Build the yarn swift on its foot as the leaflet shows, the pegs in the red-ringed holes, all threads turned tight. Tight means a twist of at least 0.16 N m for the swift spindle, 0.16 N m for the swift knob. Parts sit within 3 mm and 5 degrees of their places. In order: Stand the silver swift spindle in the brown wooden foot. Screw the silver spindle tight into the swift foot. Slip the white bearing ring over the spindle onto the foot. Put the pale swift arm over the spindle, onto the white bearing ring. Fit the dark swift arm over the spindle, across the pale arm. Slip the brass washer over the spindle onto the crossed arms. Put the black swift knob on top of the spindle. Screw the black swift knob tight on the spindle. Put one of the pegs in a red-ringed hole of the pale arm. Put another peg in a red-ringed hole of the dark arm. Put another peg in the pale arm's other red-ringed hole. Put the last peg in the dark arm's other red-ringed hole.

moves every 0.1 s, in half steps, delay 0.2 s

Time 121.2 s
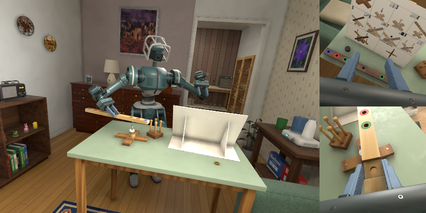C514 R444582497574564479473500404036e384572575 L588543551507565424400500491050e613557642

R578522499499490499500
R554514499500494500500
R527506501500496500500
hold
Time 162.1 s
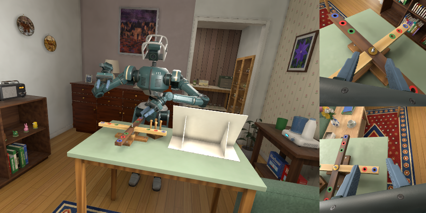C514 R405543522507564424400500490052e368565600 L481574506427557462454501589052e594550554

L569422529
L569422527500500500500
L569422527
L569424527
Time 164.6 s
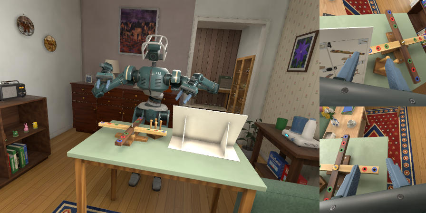C514 R405543522507564424400500490052e368565600 L541552500450573454419479555052e615533580

L625568481537442496500e502524516
L630570494537440496500e499526513
L632572506537440496500e500524517
L631572522537440496500e502520521
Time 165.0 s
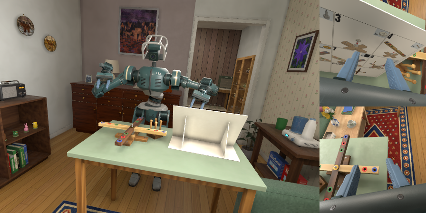C514 R405543522507564424400500490052e368565600 L567566495469586459405472512052e615538583

L627568535538442495500e502516521
L623562545537442493500e502514521
L613556552534446493500e502514521
L602550558531450494500e502512521
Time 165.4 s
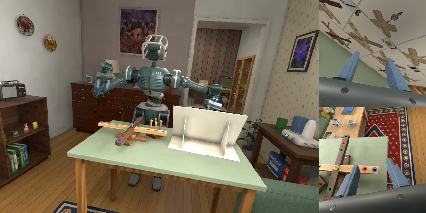C514 R405543522507564424400500490052e368565600 L590579499485595472408476470052e616541586

L589542557528454494500e502510521
L575532555522460494500e503504517
L562526548520468494500e502504516
L549518541515474495500
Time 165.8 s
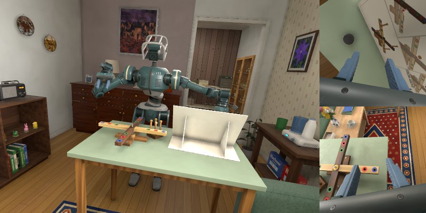C514 R405543522507564424400500490052e368565600 L613589512497600491426491433052e616544591

L535512530511480497500
L517508519508490497500
L506504508504496498500
hold
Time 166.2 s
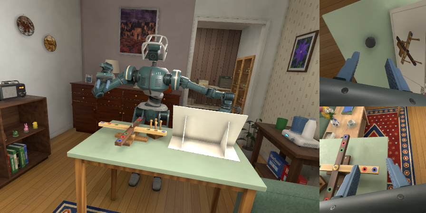C514 R405543522507564424400500490052e368565600 L621592518500600499436499423052e617544593

hold
L501512499
L501526499
L501540499
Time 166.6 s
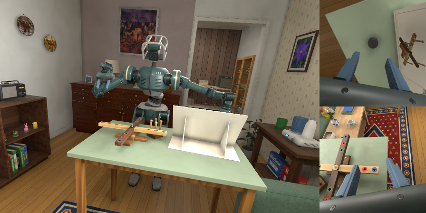C514 R405543522507564424400500490052e368565600 L621593519500600500437500422052e617544593

L500544500
L500540500
L500530500
L500516500
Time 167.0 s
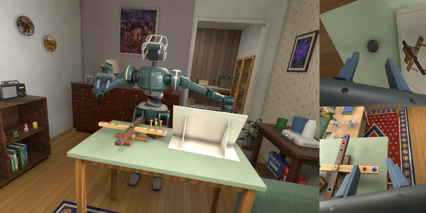C514 R405543522507564424400500490052e368565600 L621602519500600500437500423052e616547593

hold
hold
L501518499
L501536499500498500500
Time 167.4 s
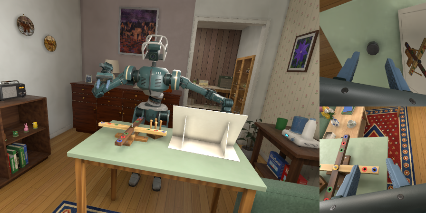C514 R405543522507564424400500490052e368565600 L621604519500600500437500423052e616548593

L503554500
L503558500500498500500
L503552500
L501536499
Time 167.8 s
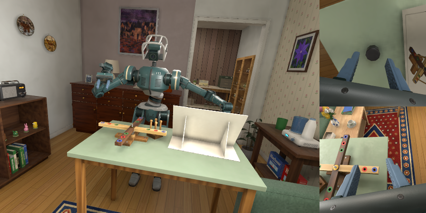C514 R405543522507564424400500490052e368565600 L621612518500600500437500422052e615550593

L500520500
hold
hold
hold
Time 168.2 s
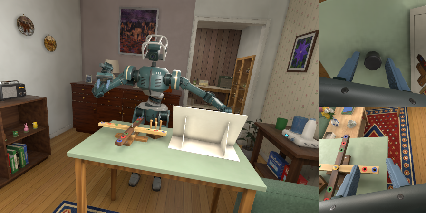C514 R405543522507564424400500490052e368565600 L621619518500600500438500422052e613554592

L500498500500500500460
L500500500500500500460
L500500500500500500460
L500500500500500500461
hold
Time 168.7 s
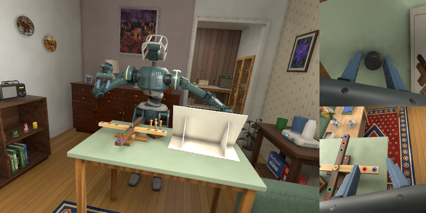C514 R405543522507564424400500490052e368565600 L621618518500600500438500422035e613554592

hold
L500496500
L499482499
L496464496
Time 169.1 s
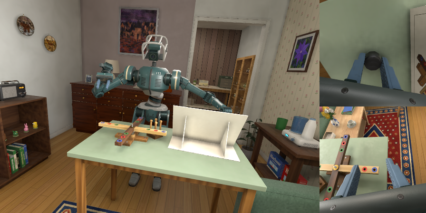C514 R405543522507564424400500490052e368565600 L621618518500600500438500422030e613554592

L484440488500504500500e506482494
L468422478500508500500e504482484
L457410470500512500500
L452408466501514501500
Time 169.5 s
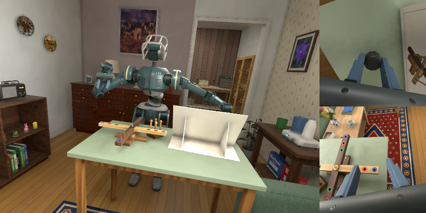C514 R405543522507564424400500490052e368565600 L618607516500600500436500424030e614550591

L448408465501514501500
L444410466501514501500e492484454
L431420473500514500500e495474459
L420430482500514500500e496470466
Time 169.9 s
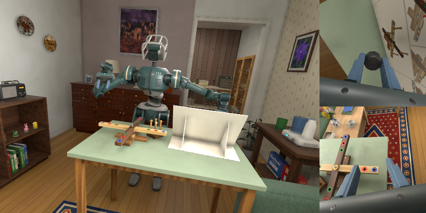C514 R405543522507564424400500490052e368565600 L607588509500600501428500431030e613546582

L407450497500512503500e498472476
L397468507500510503500e498478482
L394488518501508501500e495488482
L393504525501508501500e493504485
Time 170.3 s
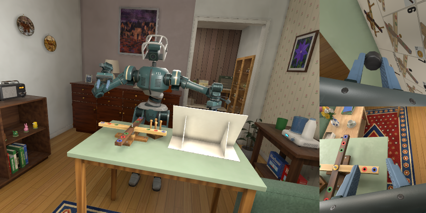C514 R405543522507564424400500490052e368565600 L591577507500600501423500437030e613542577

L393516531e491506483
L393520534500504503500
L392520530500504503500e479520469
L392520524501506501500e472520457
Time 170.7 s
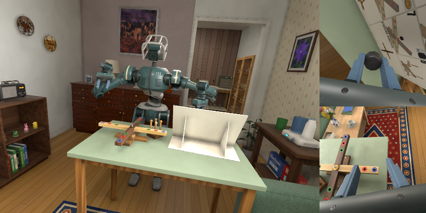C514 R405543522507564424400500490052e368565600 L569578514500600501420501441030e611541574

L391514516501506501500e463514446
L390508511501506501500e457504437
L388504504e450496431
L388500496500506500500e443492427
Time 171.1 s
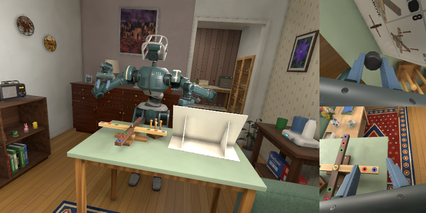C514 R405543522507564424400500490052e368564600 L544581519499600502417500444030e603545562

L388494487499506501500e432482424
L389490483499508501500e425476426
L392490477499510501500e422470431
L393492473500512500500e413478437
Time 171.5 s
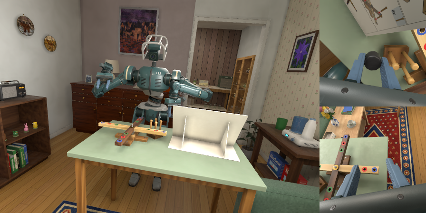C514 R405543522507564424400500490052e368565600 L521580517500600501415500448030e589541546

L393494467500514500500
L393500467499518501500
L396504465497524500500
L396508462497528500500
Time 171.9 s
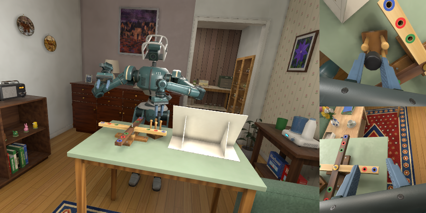C514 R405543522507564424400500490052e368565600 L498579512500600501410501457030e569538535

L396514459499532501500
L398518459499534501500
L406520457499536501500
L413520458499534501500
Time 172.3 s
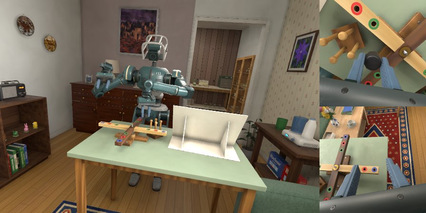C514 R405543522507564424400500490052e368565600 L477582504500600501402501478030e547537530

L433520466499528501500
L456514477497520500500
L478506488499512501500
L493502496
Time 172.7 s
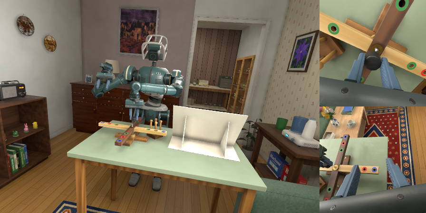C514 R405543522507564424400500490052e368565600 L462586498501600500400501498030e529536531

hold
hold
L503512503
L504524507
L503530506
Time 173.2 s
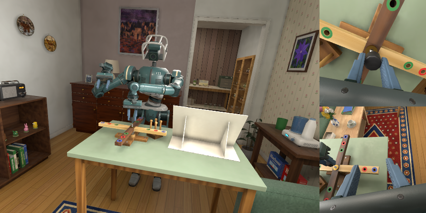C514 R405543522507564424400500490052e368565600 L461586498500600500400500500030e529536531

L503526503
L501516501
hold
hold
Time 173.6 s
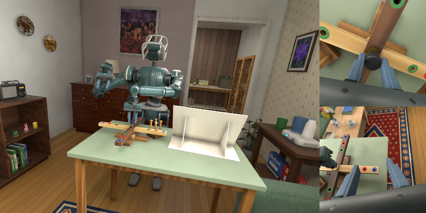C514 R405543522507564424400500490052e368565600 L461592499500600500400500500030e530539531

hold
L500502500
hold
L501504499
L501506499
L500510500
